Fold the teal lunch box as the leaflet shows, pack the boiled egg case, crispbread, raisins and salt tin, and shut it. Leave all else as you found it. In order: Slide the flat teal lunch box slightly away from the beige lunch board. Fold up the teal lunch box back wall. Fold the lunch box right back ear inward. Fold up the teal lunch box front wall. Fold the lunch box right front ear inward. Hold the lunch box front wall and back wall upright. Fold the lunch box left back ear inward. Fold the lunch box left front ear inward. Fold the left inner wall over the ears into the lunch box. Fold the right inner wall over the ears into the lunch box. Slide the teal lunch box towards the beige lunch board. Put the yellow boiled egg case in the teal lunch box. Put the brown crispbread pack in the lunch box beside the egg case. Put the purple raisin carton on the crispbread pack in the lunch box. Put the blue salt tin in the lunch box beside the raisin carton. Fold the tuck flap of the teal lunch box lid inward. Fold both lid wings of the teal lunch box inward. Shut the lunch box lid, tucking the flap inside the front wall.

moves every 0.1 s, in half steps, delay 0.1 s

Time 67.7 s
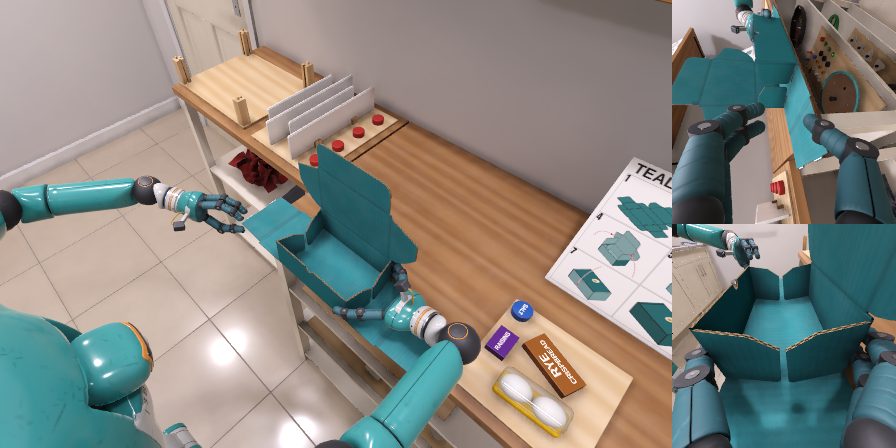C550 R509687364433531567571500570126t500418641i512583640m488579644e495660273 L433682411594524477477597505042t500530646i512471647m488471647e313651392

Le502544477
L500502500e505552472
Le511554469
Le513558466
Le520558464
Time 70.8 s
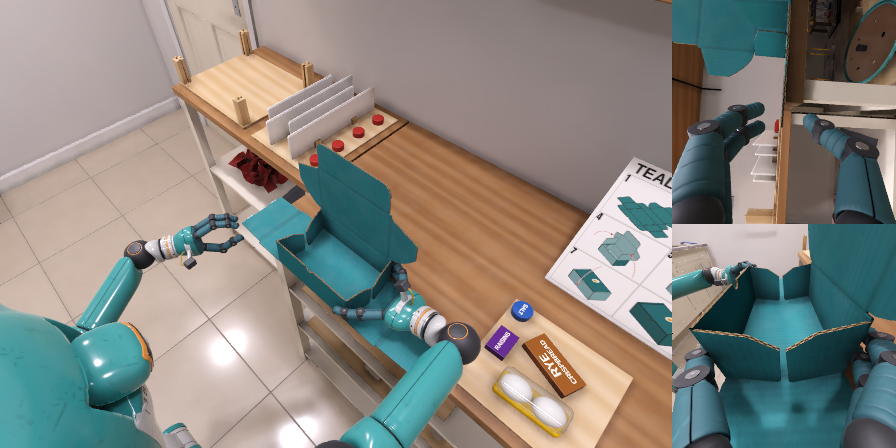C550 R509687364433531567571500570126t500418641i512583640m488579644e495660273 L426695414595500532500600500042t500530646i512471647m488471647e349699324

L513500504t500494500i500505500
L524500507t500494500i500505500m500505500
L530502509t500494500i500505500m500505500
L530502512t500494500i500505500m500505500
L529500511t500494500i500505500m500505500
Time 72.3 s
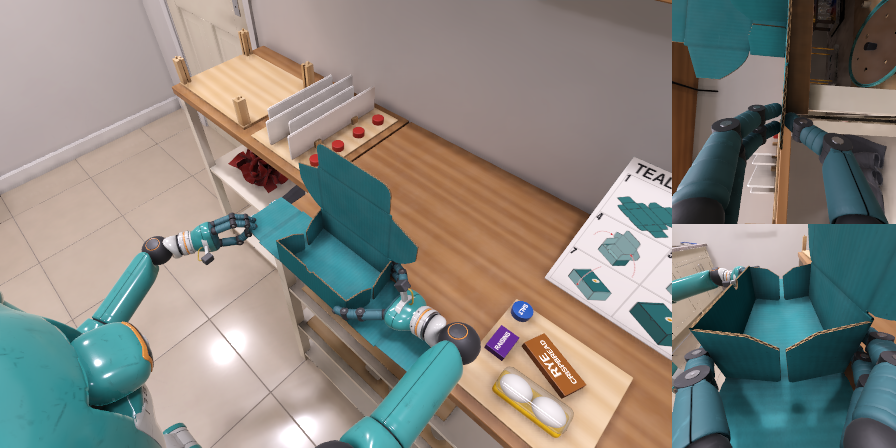C550 R509687364433531568571500570126t500418641i512583640m488579644e495660273 L436695418595500532500600500000t500508647i512490647m488490648e354699328

Lt500486493i500508496m500510495
Lt500476487i500516492m500518492
Lt500471481i500522488m500524487
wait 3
L500486500517500517500e496500504
L501472499533500535500e490500510
L504468496541500541500e488500513
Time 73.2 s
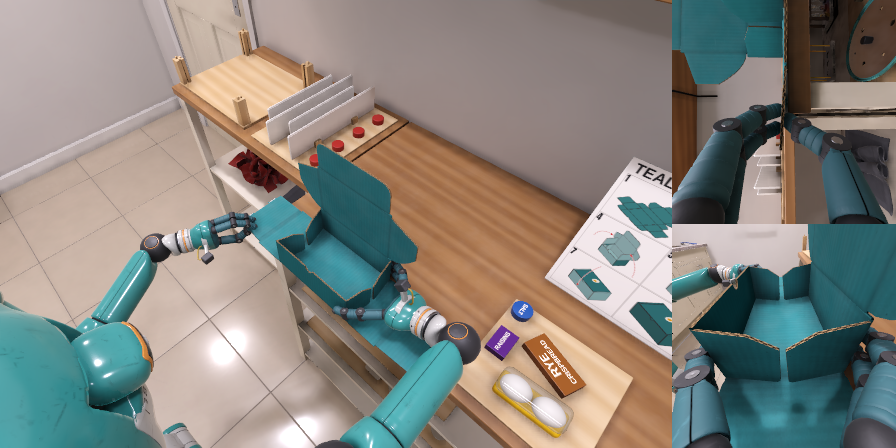C550 R509687364433531567571500570126t500418641i512583640m488579644e495660273 L436693417594505532491599509000t500505645i512492646m488492647e354699329

L507472493542500540500e490500513
L508472491542502540500e496500513
L510472490541502541500e503498514
L514476488541500541500e509498511
L517480485542500540500e512498508
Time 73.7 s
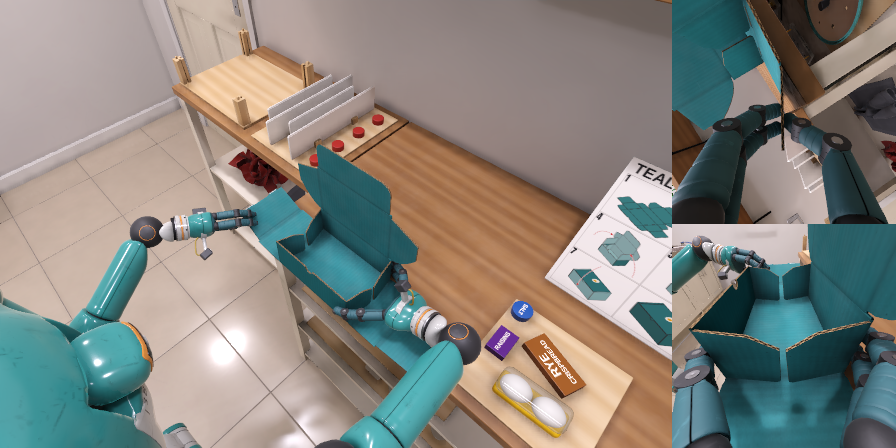C550 R509687364433531567571500571126t500418641i512583640m488579644e495660273 L438685415588528539456578545000t500505645i512491646m488492646e352699332

L517484483542500540500e514498505
L518484481541500541500e518498504
L521486481541502541500e520498505
L521488481541502541500e520498505
L519492480541500541500t500473482i500523488m500522489e518498501
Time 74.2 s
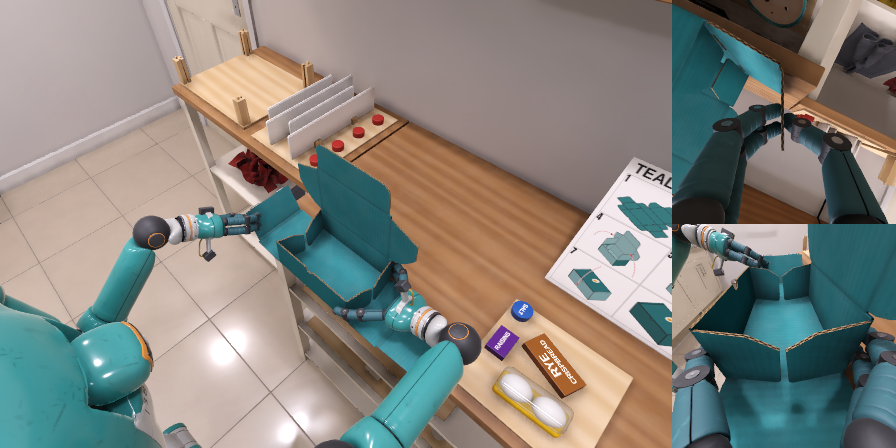C550 R509687364433531567571500571126t500418641i512583640m488579644e495660273 L442681411574541553434533567000t500505645i512491646m488492646e356698334

L521496478542500540500e517498500
L522500480542502540500e514498500
L522504480541502541500
L521502478541500541500
L518502481539500537500
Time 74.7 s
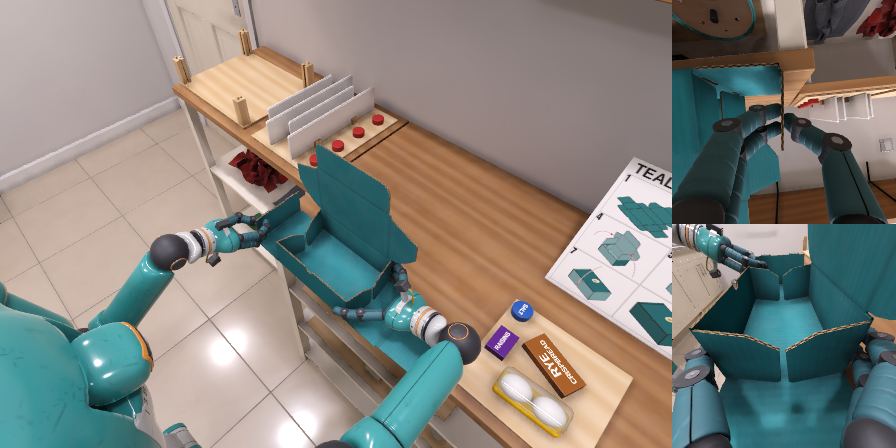C550 R509687364433531567571500571126t500418641i512583640m488579644e495660273 L448680406557543570432478570000t500505645i512491646m488492646e360698335

L511502488523500522500
L504500496507500507500
hold
L501498501
R504500504 L508484500501500501500
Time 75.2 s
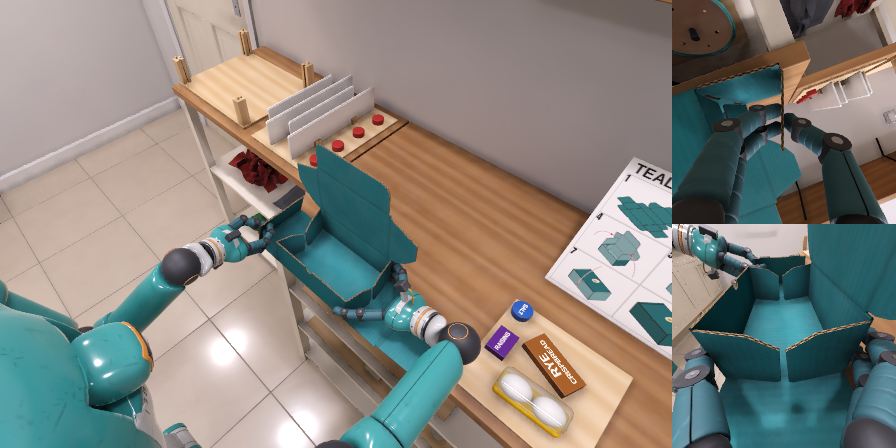C550 R509687364433531567571500571126t500418641i512583640m488579644e495660273 L449680404551540576436459565000t500505645i512491646m488492647e362697335

R507500510 L517470500503500503500
R509500511 L521464498504500504500
R509500511 L523462497504500504500
R509500511 L525464491503500503500
R509500511 L529468487503502503500
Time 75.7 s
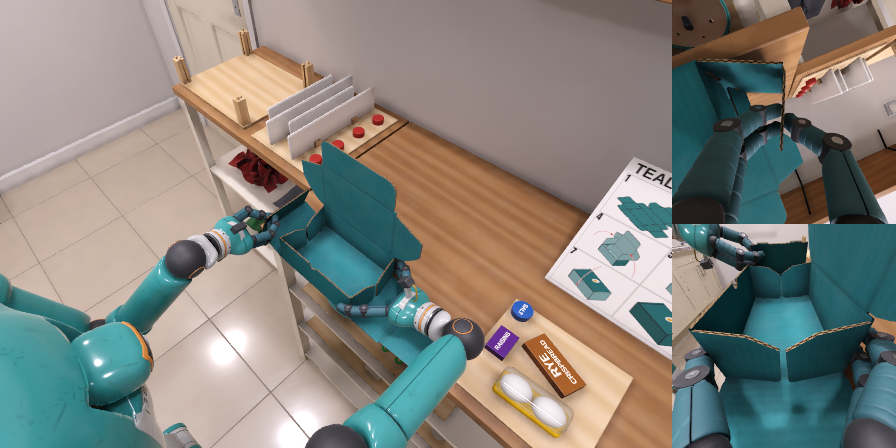C550 R511687366433531567571500571126t500418641i512583640m488579644e495656277 L454672404550539577437456564000t500505645i512492646m488492647e369695338

R510500510 L531470485503502503500
R509500508 L528474488503500503500
R504500507 L518484493
hold
hold
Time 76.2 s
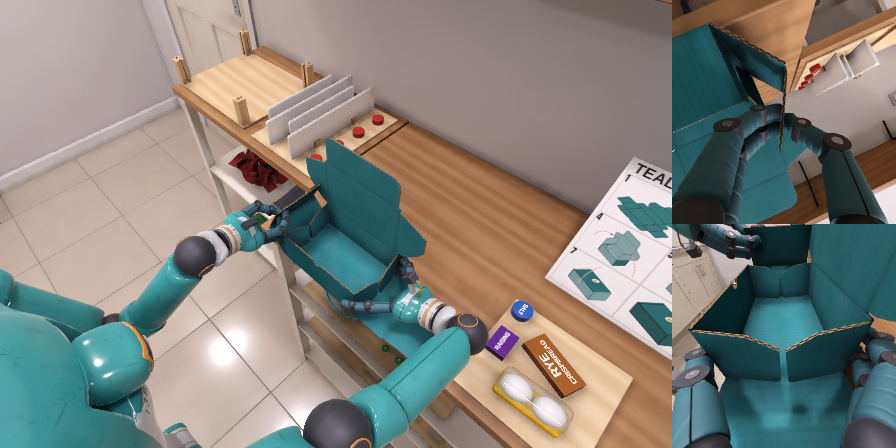C550 R513687368433531567571500571126t500418641i512583640m488579644e496649284 L461665401550539578438453563000t500505645i512492646m488492647e378692340

hold
Rt500504502m500493503 L488502516480500481500t500486493i500512495m500512495
Rt500501500m500500501 L475502532457498461500t500499500i500501500m500501500e498502484
Rt500498499i500502499m500501499 L470502543447498455500t500501500i500499500m500499500e504500490
Rt500498499i500501499m500501499 L470500552447498455500t500502500i500497500m500497500e507496507
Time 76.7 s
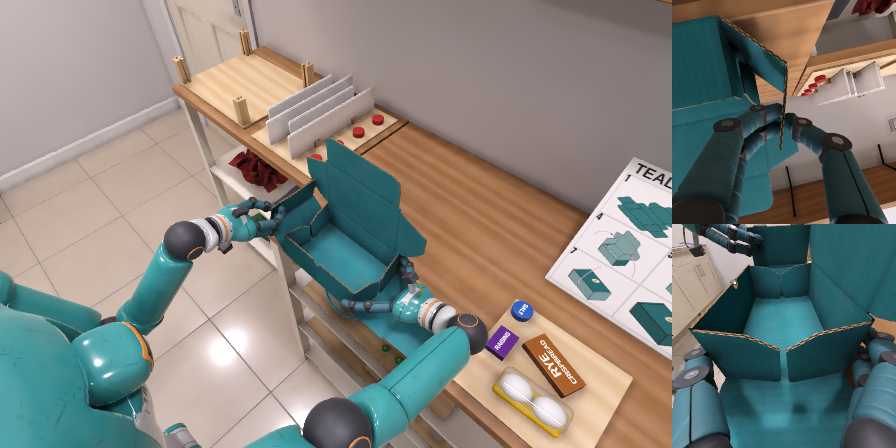C550 R513687368433531567571500570126t500418641i512583640m488581643e496648284 L457666405557545569432479570000t500507646i512491647m488490648e378692338

Rt500498499i500499501 L474496559442500459500t500503499i500496499m500497499e518488531
Ri500496502 L477486561438504463500t500509499i500492500m500493499e531476552
Ri500495503m500498501 L482484563438506466500t500517499i500485500m500486499
L485488565437508468500t500523500i500478501m500479500
Ri500496503m500498501 L485504571438510466500t500519500i500482500m500482500
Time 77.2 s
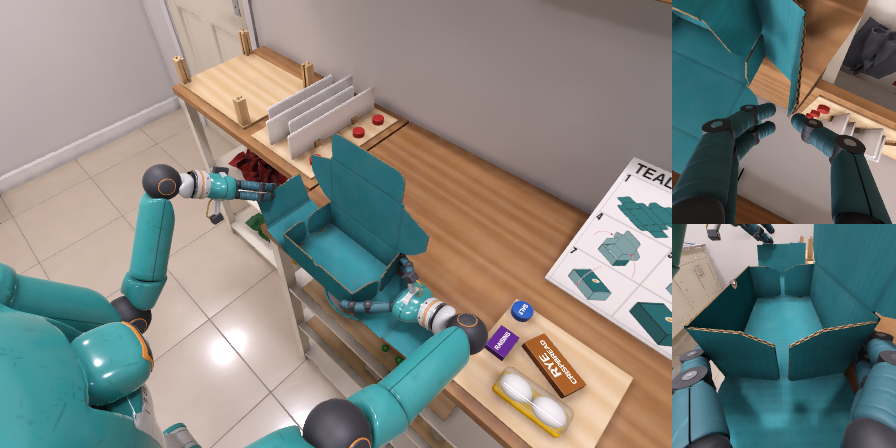C550 R513687368433531568571500570126t500414639i512582640m488582642e496649284 L451663421577551539438544564023t500520645i512480646m488480646e383688348

Rt500502501i500496503m500498501 L486520575443512467500t500512500e507468565
Rm500498501 L493538565457510473500
R500498500i500495502m500498501 L501552551473506482500
L507568537487504493500
Rt500503501 L509570525496502499500
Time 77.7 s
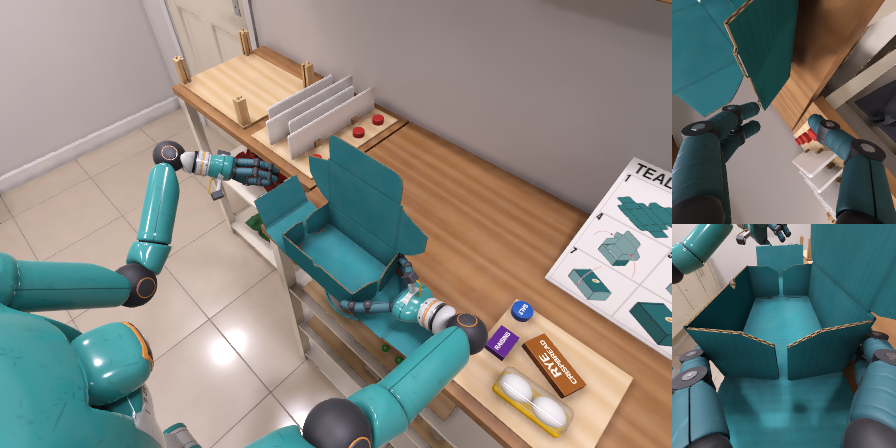C550 R513687368433531568571500570126t500414639i512580642m488581643e496649284 L450673438590541512458580543054t500536645i512465646m488465647e385681364

L505548513499500501500
L502516504
Rm500499500
Rt500503502
hold
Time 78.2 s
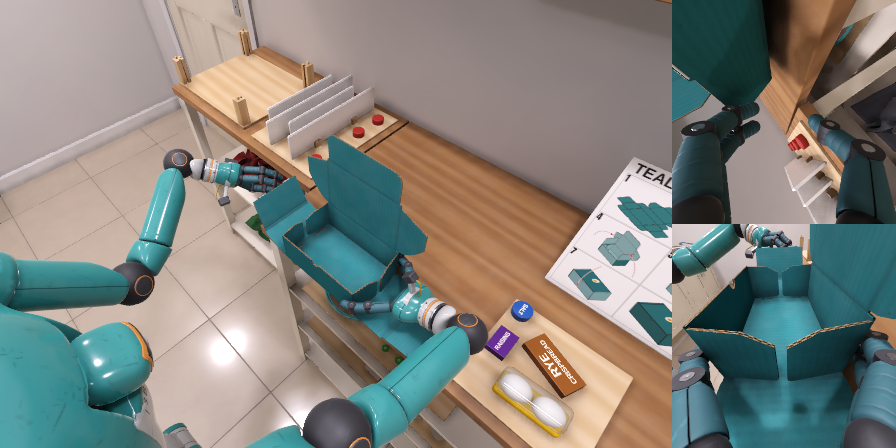C550 R513687368433531568571500570126t500415639i512580642m488580643e496649284 L451681441590542511458580543054t500536645i512465646m488465647e383681365

L503504497
L514514488e511502486
Rm500501500 L526520478500502500500
Rt500504502 L531500474499502499500
L529476472497500497500
L529462472497500497500
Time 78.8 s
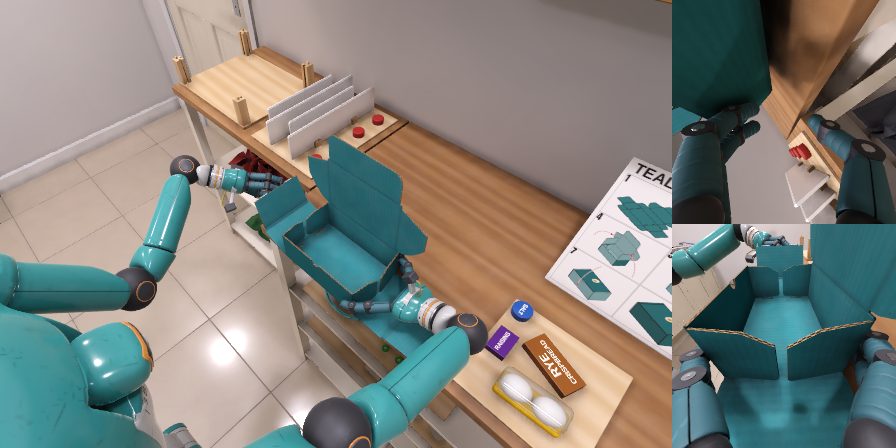C550 R513687368433531567571500570126t500415639i512580642m488581643e496648284 L455683437590542510458580543054t500536645i512465646m488465647e385681361

L528462471497500497500
Ri500495502 L530470468497500497500
L535478464497500497500e525496474
Ri500495502m500499500 L536482462i500499501e526496470
Rt500503502 L537486461499500499500i500498501e523498470
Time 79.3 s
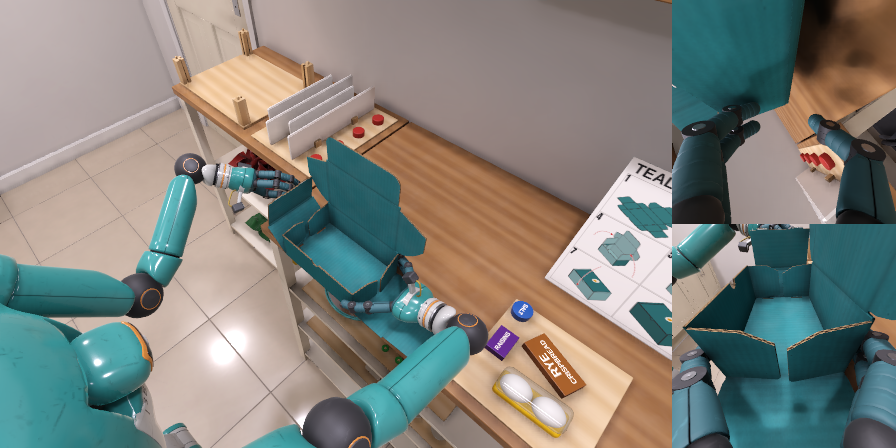C550 R513687368433531567571500570126t500416640i512580642m488582642e496648284 L464674428591539509460583540054t500536645i512466646m488465647e391680356

L537492461497500497500e519500471
L537496461e516500469
Ri500497502 L537502461i500498500
L536510462504500504500e501506476
L533514465514500514500e493510487
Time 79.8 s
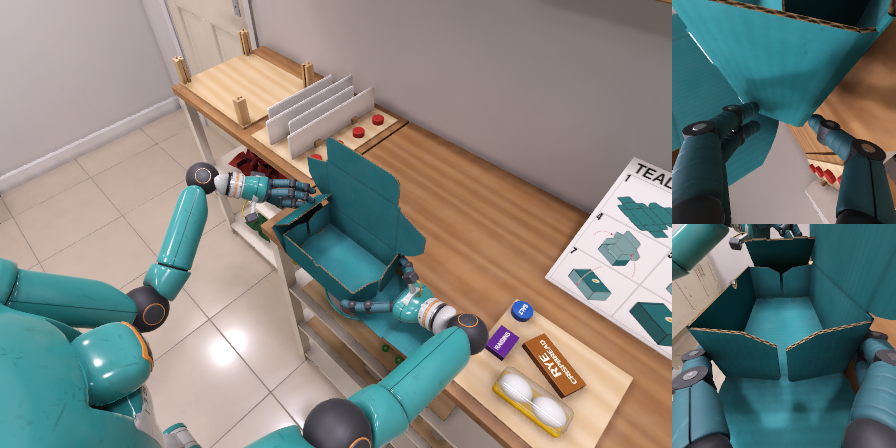C550 R513687368433531568571500570126t500416640i512579642m488581642e496648284 L474672418592538509462584539055t500536645i512464647m488465647e396680348

L529514470525500523500
Rt500502501 L523514475532500530500i500502500
L518514481533500532500i500503499
L508510491522500521500t500497500m500502500
Ri500496501 Lt500494499i500504499m500505499
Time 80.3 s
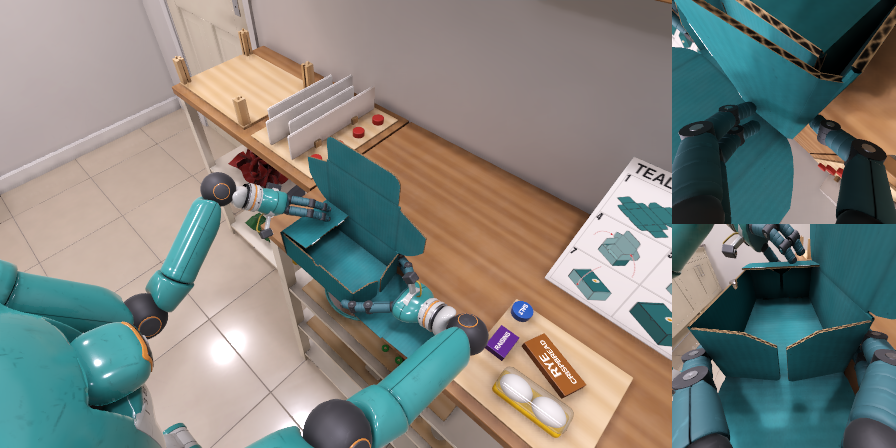C550 R513687368433531568571500570126t500416640i512580642m488581642e496649283 L481676410582554520445562556056t500537645i512462647m488465647e396681345

hold
Li500505500m500504500
L503500500501500501500t500495500i500506500
Ri500498501 L504506496514498511500e489504509
Rt500501500 L504512493529496522500t500495500i500507500m500502500
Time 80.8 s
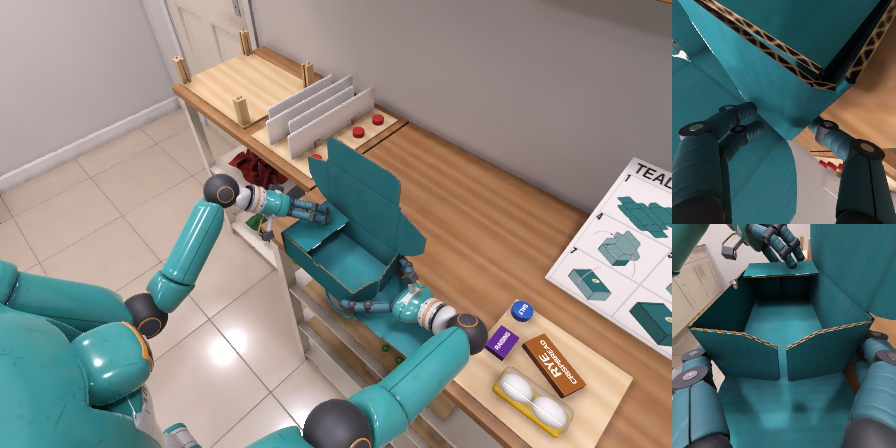C550 R513687368433531568571500570126t500416640i512579642m488581642e496649284 L481677410580556522443558558050t500533645i512463647m488470646e396681345

L501516496530496523500t500495499i500507499m500503499
L500516497524498518500t500495499i500507499
Ri500498501 L500514500522500515500i500506499m500503499
L499514501519500515500t500496500i500506500m500503500
Ri500499501 L497514503519498515500t500496500i500506500m500503500
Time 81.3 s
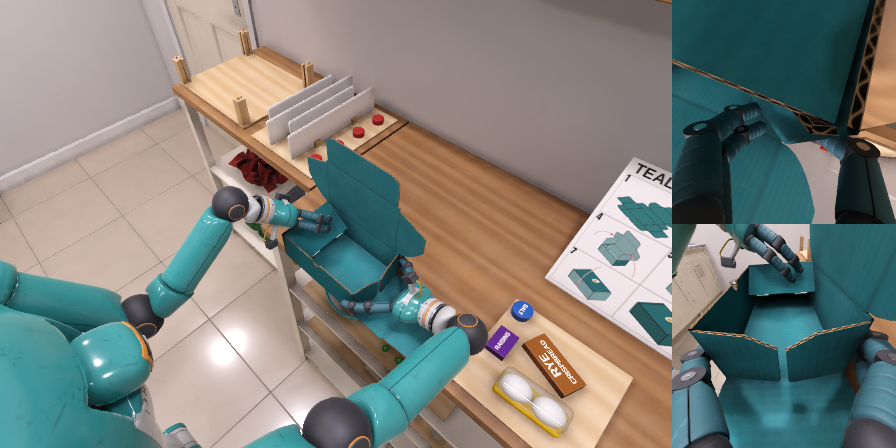C550 R513687368433531568571500570126t500416640i512579642m488581642e496648284 L482680409568562538433532567041t500528645i512468646m488473645e393683346

L497514503519498515500t500495499i500506500m500504500
L497512503517500514500t500494499i500506500m500505500
L496510504513500512500t500493498i500507499m500506499
L494508506512500511500t500493499i500507499m500506499
Rt500500501 L496508504513500512500t500493498i500508498m500506499
